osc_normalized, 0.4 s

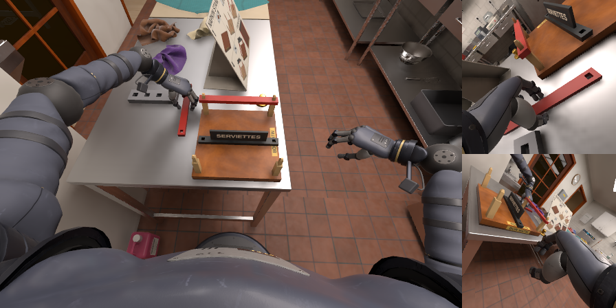R 449 -298 72, 25 33 -91, 55 73 42, 34, tips 15 22 125, 24 71 126, 6 72 125, -10 40 66, -21 39 60. L 643 237 15, 0 0 -100, -10 99 0, 37, tips 15 -21 124, 24 -72 125, 6 -73 126, -10 -40 66, -22 -39 60. Base. Head 5 60. Camera 117 6 575, 50 4 -87, 9 -100 0

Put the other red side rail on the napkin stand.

[0.000, 0.000, 0.000, 0.000, 0.000, 0.000, 0.28, 0.000, 0.000, 0.000, 0.000, 0.000, 0.000, 0.000, 0.000, 0.000, 0.000, 0.000, 0.000, 0.000, 0.000, 0.000, 0.000, 0.000, 0.000, 0.000, 0.000, 0.000, 0.47, -0.001, -0.033, 0.000, 0.000, 0.031, 0.000, -0.001, 0.039, -0.002, 0.000, 0.000, 0.000, 0.000, 0.000, 0.000, 0.000, 0.000, 0.000, 0.000, 0.000]
